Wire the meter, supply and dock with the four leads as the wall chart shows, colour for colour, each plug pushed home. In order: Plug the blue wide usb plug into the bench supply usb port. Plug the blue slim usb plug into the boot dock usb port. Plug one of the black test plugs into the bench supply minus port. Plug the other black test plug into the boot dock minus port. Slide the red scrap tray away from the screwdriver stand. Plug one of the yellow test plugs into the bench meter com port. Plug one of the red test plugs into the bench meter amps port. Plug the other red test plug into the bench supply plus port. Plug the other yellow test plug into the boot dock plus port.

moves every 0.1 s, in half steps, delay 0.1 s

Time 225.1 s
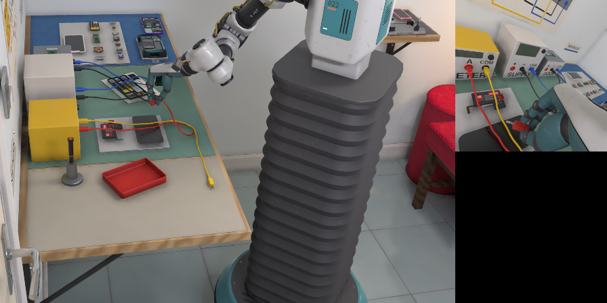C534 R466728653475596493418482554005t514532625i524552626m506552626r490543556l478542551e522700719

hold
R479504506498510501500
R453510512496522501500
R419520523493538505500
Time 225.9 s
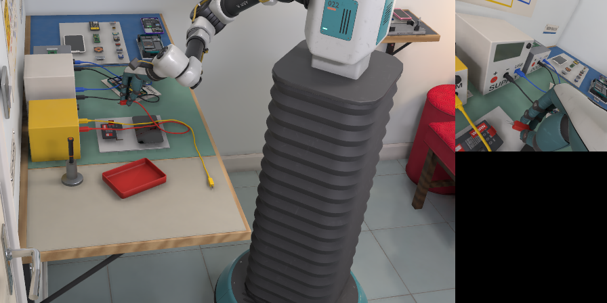C534 R443735662469595496446486583005t514532625i524552626m506552626r490543556l478542551e504688717

R396530529475552507500t503529489i495484493
R421530518481536505500t503530489
R451526505488518502500t504531488m496486492
R480516497494506500500
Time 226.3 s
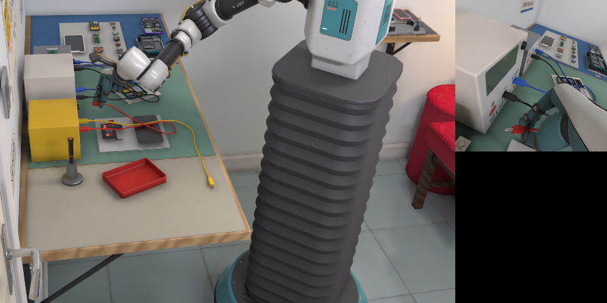C534 R424741667464593492475498597004t511530625i526546624m509552626r490543556l478542551e497688709

hold
Rt507526492i496494497m499488494
Rt507526492
hold
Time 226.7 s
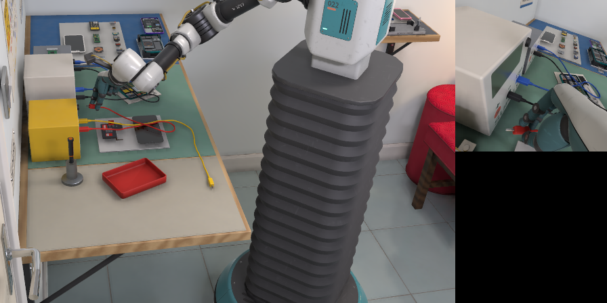C534 R422743666464593491477500597004t511530625i526547625m505552626r490543556l478542551e498690706

Rt505525492i495491496
hold
R500496500501502497500
R492496503502512489500
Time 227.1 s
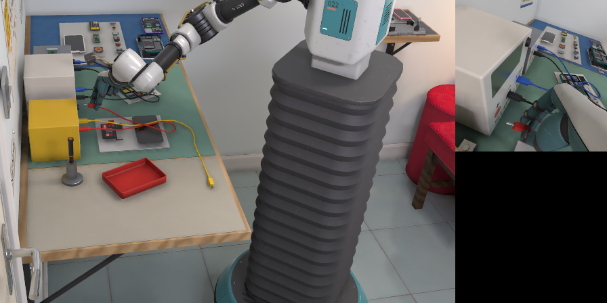C534 R422743666464593491477500597005t513531625i524551626m505551626r490543556l478542551e498690706

R486496503501524480500
R485496499502528476500
R486494497504528475500
R487494494503528473500
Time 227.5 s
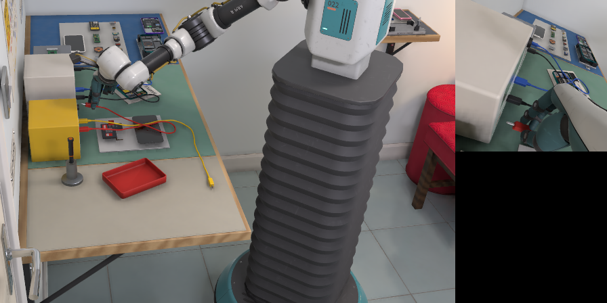C534 R419743667476597497491501600005t513531625i524551626m505551626r490543556l478542551e496693698

R489492493502526476500
R492494495
R495496498501504496500
R496496499
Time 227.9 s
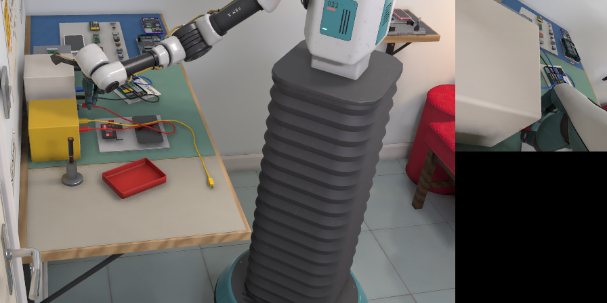C534 R417743666489599501506500600005t513531625i524551626m505551626r490543556l478542551e492694682

R494494500
R493492498501500502500
R492490496t504525492i496487495
R492490495t505527490i496486494m500487493
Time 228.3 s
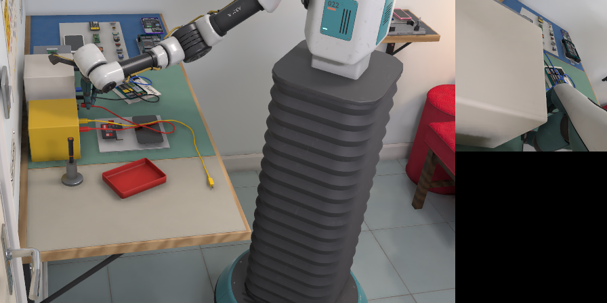C534 R416742666489599501506500600005t512532625i524551626m505551626r490543556l478542551e491694680

R490490495t505529489i496485493
Rt506531488i495484493m500485492
hold
Ri492487494
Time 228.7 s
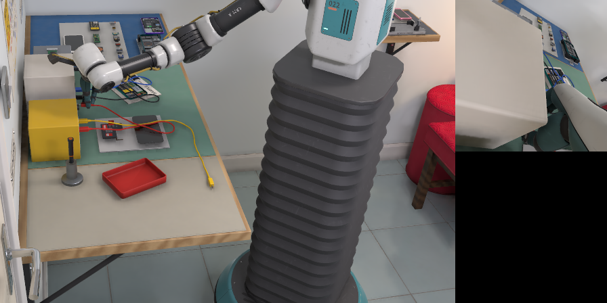C534 R416742666490599501506499600004t511532625i528550625m505552626r490543556l478542551e491693678

Rm499485492
hold
R494494496i495484493
R497494497
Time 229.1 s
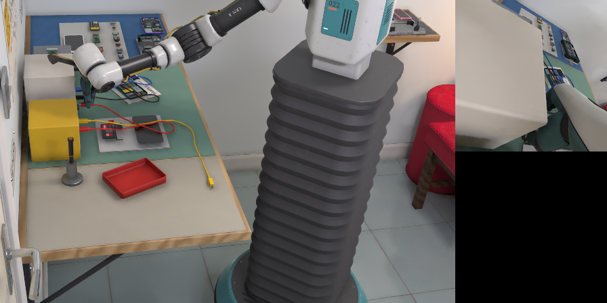C534 R416742666490599501506499600004t512533625i524552626m507553627r490543556l478542551e491693678

R501496497
R508496499
R513498500501498508500t505529489i493486494
R520498501501494515500t504523493i494490496m497487494
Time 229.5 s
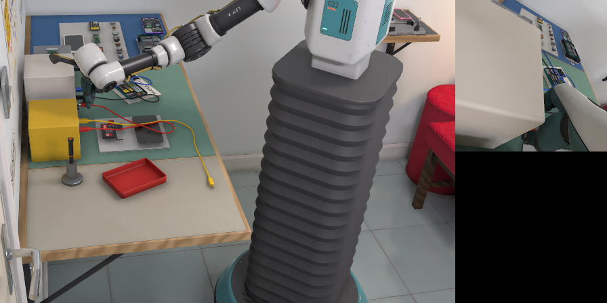C534 R417742666488599501506500600004t512533625i527549625m508553627r490543556l478542551e491694680

R520498503499490522500m497487493
R520498503500490523500
R520500503500490523500t505524492i494489496
R519500500499490522500
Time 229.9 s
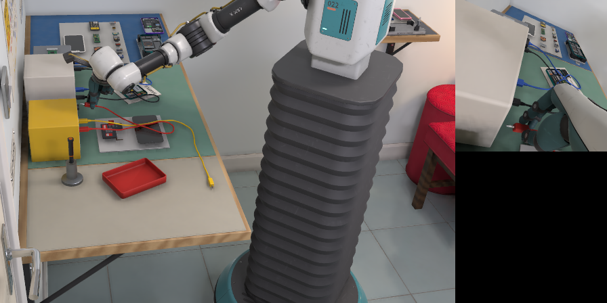C534 R420742667474597500500500600004t511532625i526550626m507552627r490543556l478542551e495695691

R513498500499492515500
hold
hold
R502498499500500500500
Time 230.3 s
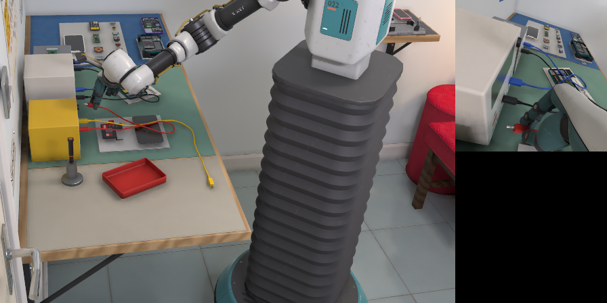C534 R421743667466594498495500600004t511532625i524549625m507552627r490543556l478542551e498695698

hold
R506496498501498497500
R510496492503490490500
R515496484505480483500
R523498477505476479500
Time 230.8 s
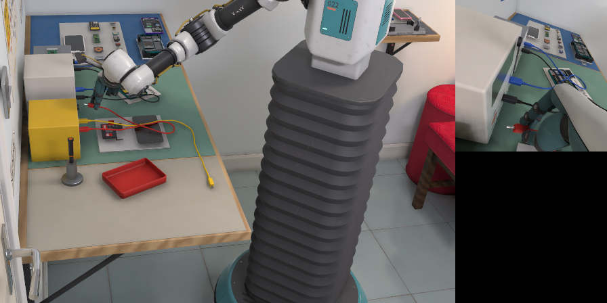C534 R422743667468595498493500600004t511532625i524549625m507552627r490543556l478542551e498695698

R528500473505476477500
R528506473505476477500
R523512477505476477500
R517520483505478477500
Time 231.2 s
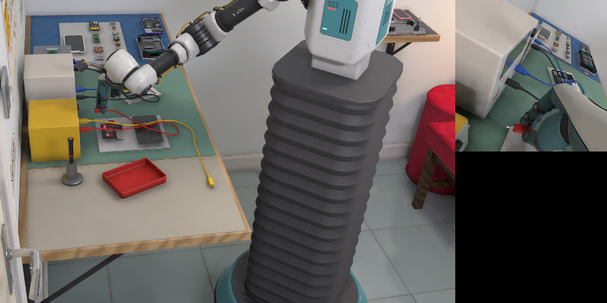C534 R427744662484599497476499597004t511532625i524549625m507552627r490543556l478542551e498696696

R511522490504480482500
R506524494502488489500
R503520497
R502514499
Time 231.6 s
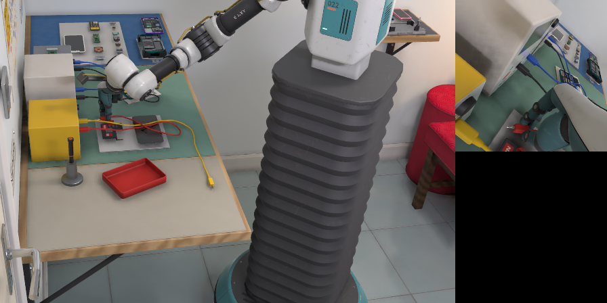C534 R430749659497600499463500593004t511532625i524549625m507552627r490543556l478542551e500700692

R502508499t506523493i497490496m498488494
Rt505516495i499499499m499495496r500499502l501499502
Rt505504498i500508500m500507498r500498507l501499503
Rt504498499i500516501m501513500r500498508l501498505
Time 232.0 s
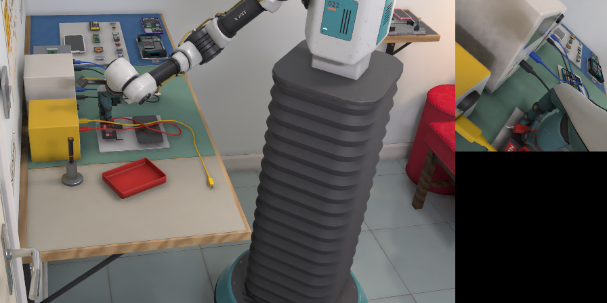C534 R430750659497600499463500593005t511531626i525549625m505552627r490543557l478542551e501700691

Rt503497499i500515500m500513499
Rt502496500i499512499m500508500r500499503
Rt500498500i499507499m500505500r500500502l500500502
Ri499504499m500501500r500500502
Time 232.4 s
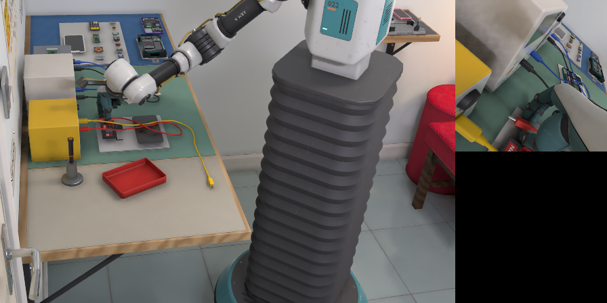C534 R430751659497600499463500593021t515529624i524565626m506565625r490541564l479540556e501700691

Ri500499500m501500500l500500502
Rt500504499i500500501m500499500l500500502
Rt501512497i500496499m500495498r500500498l501500500
Rt502520494i499492498m499491497r500500497l501500497
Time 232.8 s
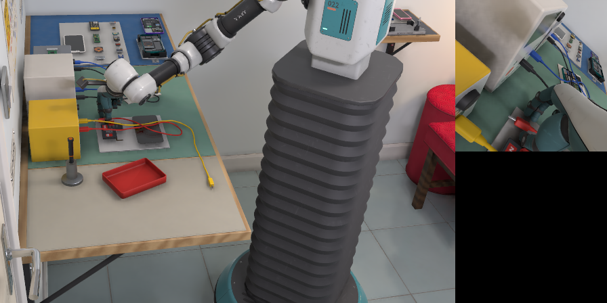C534 R430751659497600499463500593022t515529624i524567625m507566625r490541566l478539559e501700691

Rt502519494i499491498m499492497r500500497l501500497
Rt499490503i500500501m500504502r500500502l500500502
Rt499485503r500500502l500500502
Rt499483503i501501501m501505502r500500502
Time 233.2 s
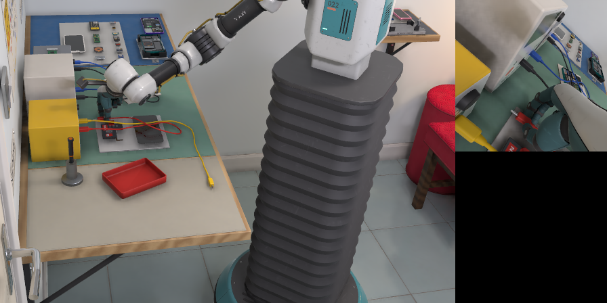C534 R430751659497600499463500593008t516540622i523564625m506561624r490540564l479539557e501700691

R503496501t499494501m500502501l500500501
Rt500501500
hold
Rm500499500
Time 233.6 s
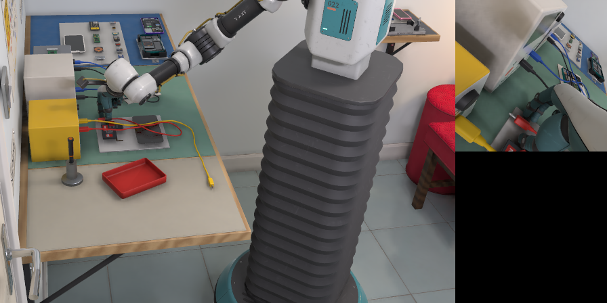C534 R430751660497600499463500593024t515526625i524565626m506565626r490540566l479539559e501700692

hold
hold
R502498499501506502500
R501498497500516506500
R503498497502524510500
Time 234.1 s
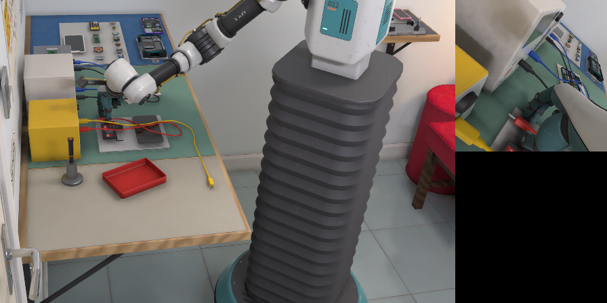C534 R430751660496600499466499594021t515529624i524565626m506564626r490540566l479539559e501700692

R503498497502526510500m501500499
R503500497500520506500
R501502497
R502502499
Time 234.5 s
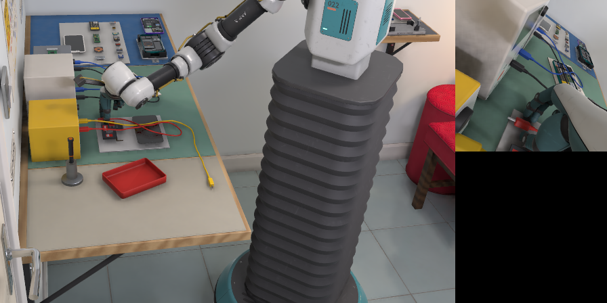C534 R430751659490600500481498598021t514529624i524565626m507564625r490540566l479539559e501702687

Rm499500500
Rt501501500i499496499m499499500
R502502499502500499500t501504500i499493499m499496500
Rm500496501
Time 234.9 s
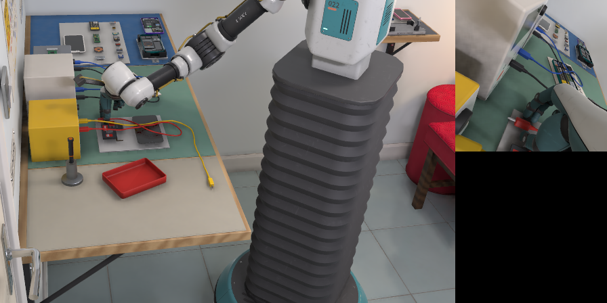C534 R430751659490600500481498598019t514529624i524563625m506564625r490540566l479539559e501702687

Ri500496500
Ri500501500m500496500
Rt501500500m500495500
Rm500495500
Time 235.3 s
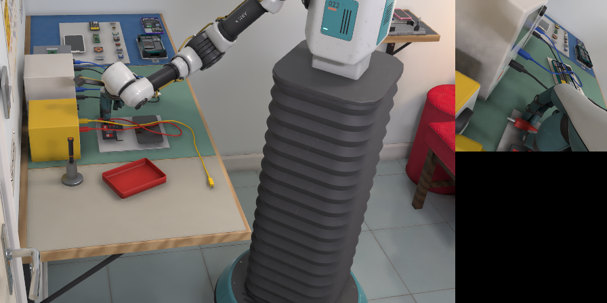C534 R430751659490600501481497598015t514530625i524560625m506560625r490540566l479539559e501702686

Rm500495500
Rm500494500
Rm500494500
Rm500494499
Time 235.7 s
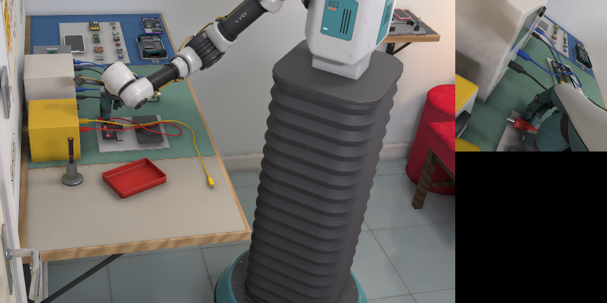C534 R430751660490599502481497598014t515529625i523561625m506556626r490540566l479539559e501702686

Rt500507498i500498499m500496498
Rt501517495i499494498m499493496r500500498l500500498
R502504495498500501500t502524492i498490497m499489494r500500497
Rt502524491i498490497m499488494l501500497
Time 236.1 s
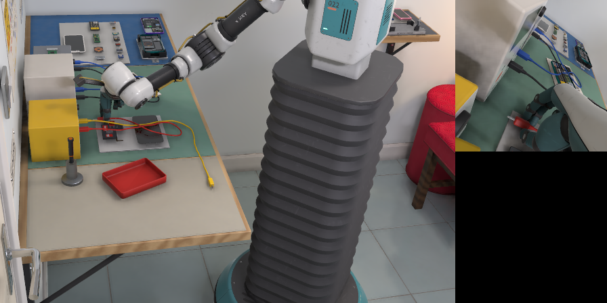C534 R430751660490600502481497598010t516533624i523560625m506556626r490540565l479539558e501702686

Rr500500497
Ri499489496m498487494r500500497l501501498
Rl500500498
Rr500500497l500500498
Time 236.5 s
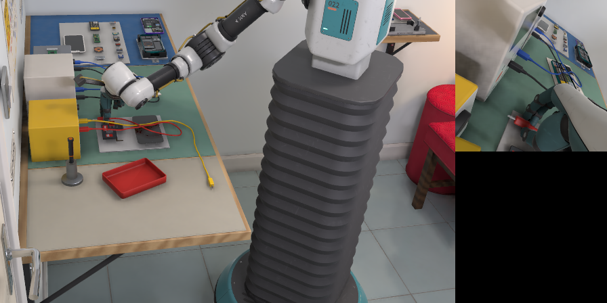C534 R430751660489599501481497598008t515535624i523559625m506556626r490540561l479540556e501702686

hold
R503502497r500501497l500501498
R502494499
R502484499498498501500
R501470502497498510500m501487493r500501498l500501498
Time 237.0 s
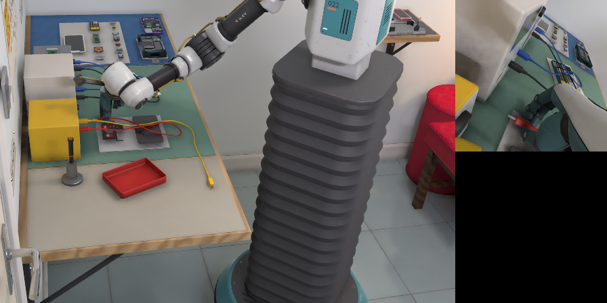C534 R430751660490599501481497598008t515535624i524559625m505556626r490541558l479541553e501702687

R498464507495496517500
R492464513494496519500
R483468519494496519500r499501499
R477478523494496519500t500515494i499495498m498489495
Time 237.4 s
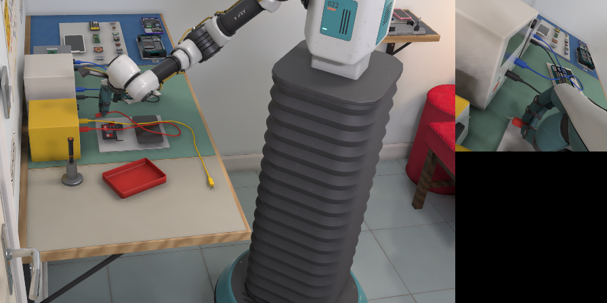C534 R429745661481598498479498598001t517539623i523554623m507554625r490542556l478542551e500699695

R475488524494496519500
R480496520494496519500i499496499r500501500
R486496516493496517500t499514495i499496499
R494498506496498512500t500515494m500489494
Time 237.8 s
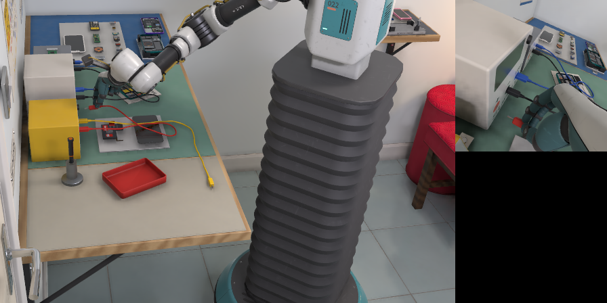C534 R423743665468595493477499597000t518540622i523553623m506554626r490542556l478542551e498692704

Rt500516494i499495498m500488494
hold
R502496499
Rt498511496i499496499m498489495
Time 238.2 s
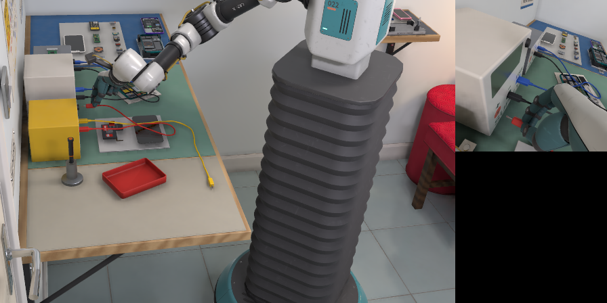C534 R422742666463593491476500597000t519541622i523553623m508555626r490543556l478542551e498690707

hold
R507498495500496500500t498512496
R516498490501492502500
R523500487499488503500
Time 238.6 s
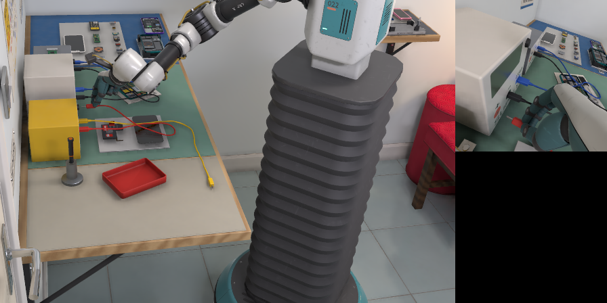C534 R422743666464593491475500597000t518540623i522553624m507554627r490543556l478542551e498690707

R530502483499488503500
R532504482499488503500
R533506480499488503500
R527512482499488503500
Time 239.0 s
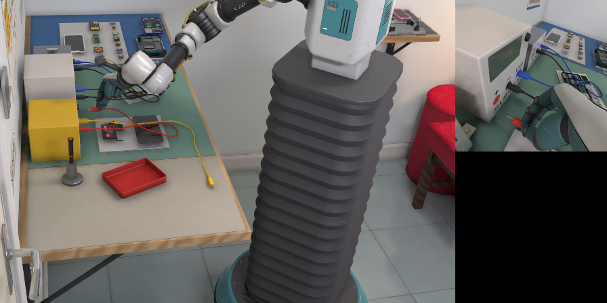C534 R427743663463592487468500595000t518540623i522553624m507554627r490543556l478542551e501691710

R524518483499488503500
R516522490499490503500
R509522495
R504516499
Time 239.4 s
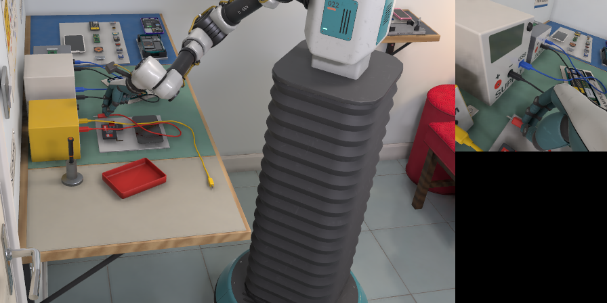C534 R432747660462591483460500592000t518540623i522553624m507554627r490543556l478542551e506695711

R501510497
hold
R501502497
Rt499515494i499494498m499488493
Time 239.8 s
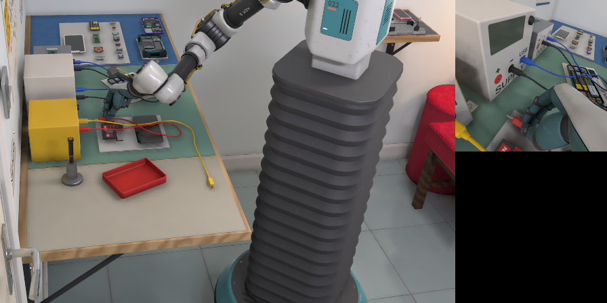C534 R432750660462591483460500591000t518540623i522553624m507554627r490543556l478542551e507697710

Rm499487493
Rt499513495i500495498m499488494
R499500498501502497500m498489494r500500501l500500501
R499500498504506494500t497507498i500499500m498494496r500500503l500500502
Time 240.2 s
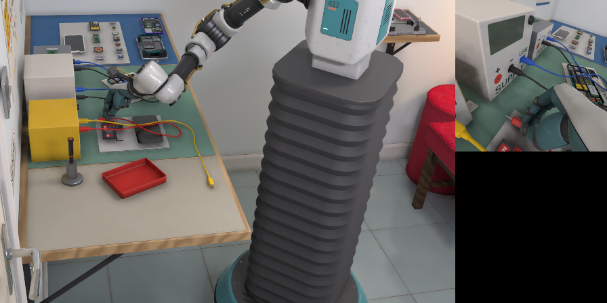C534 R432750660462591483460500591000t519540623i523553624m508554627r490543556l478542551e508697710

R497500497506510487500t497498500i500505501m499502498r500499504l501499503
R494502496508514480500t497493501i500507502m500507499r500498505l500499505
R492504495510518475500t497492501i500508501m500507499r500498507l500499504
R492504495513522470500t497492501
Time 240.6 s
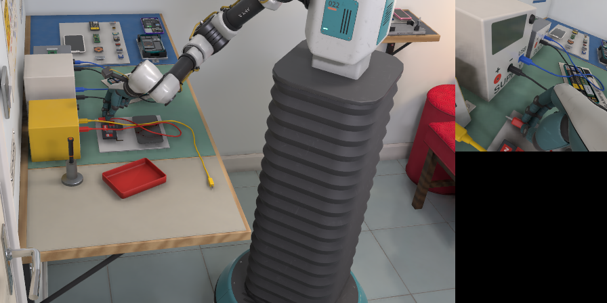C534 R432750660468594488465500594003t517539623i523557625m507556625r490542560l478541554e506699705

R492504496513522470500i500502500m500502500r500499503l500500502
R493502498510520475500t498499500r500500502
R497500497508516480500i500499500r500500501
R499498498t500501500l501500501
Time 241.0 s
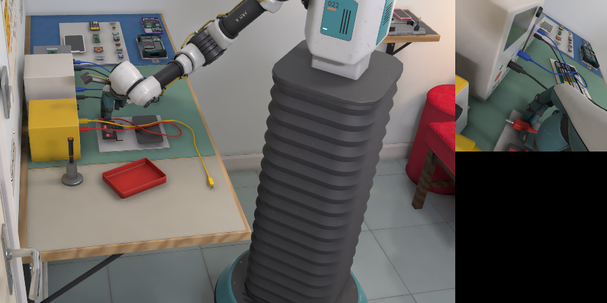C534 R430751660485599499478498598016t514530624i523561625m507561625r490540565l478540558e502702691

Rt501504500i500498500m499499500l501499502
Rt502512497i500495498m499495498r500500498l501499500
Rt503519494i499492497m499492497r500500497l500500498
Rt503522491i498490496m500491496l501500497
